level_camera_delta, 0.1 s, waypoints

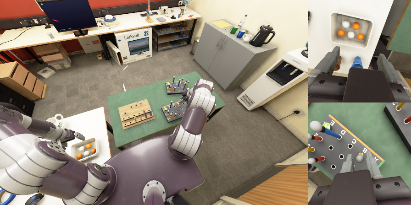R 256 829 574, -39 91 15, 32 -2 95, 32. L -514 709 168, 0 100 0, 92 0 38, 94. Base. Camera 1700, 0 83 55, 100 0 0

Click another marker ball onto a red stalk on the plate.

R499486501 L500500500500500500500 B501500500
